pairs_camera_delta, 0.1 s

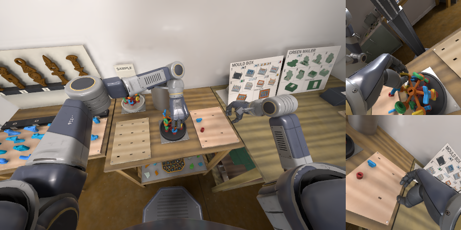R 305 13 602, 0 62 78, -18 -77 61, 33, tips 15 23 124, 24 71 125, 7 71 125, -10 40 66, -21 39 60. L 9 43 553, 0 62 78, -17 -77 62, 2, tips 15 -38 124, 24 -55 125, 4 -54 125, -10 -43 56, -22 -42 51. Base. Head -3 52. Camera 593, 0 -62 -78

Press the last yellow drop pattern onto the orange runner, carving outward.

R: position x=+0 y=-1 z=+0 grip=-1 thumb thumb_x=+0 thumb_y=+0 thumb_z=+0 index index_x=+0 index_y=+0 index_z=+0 middle middle_x=+0 middle_y=+0 middle_z=+0 ring ring_x=+0 ring_y=+0 ring_z=+0 little little_x=+0 little_y=+0 little_z=+0 | L: position x=-1 y=-2 z=+0 rotation rx=+0.1 ry=-0.1 rz=+0.1 grip=-2 thumb thumb_x=+0 thumb_y=-3 thumb_z=-1 index index_x=-1 index_y=+1 index_z=-1 middle middle_x=+0 middle_y=+2 middle_z=-1 ring ring_x=+0 ring_y=+0 ring_z=+0 little little_x=+0 little_y=+0 little_z=+0 | base forward=+0 left=+0 turn_left=+0.0
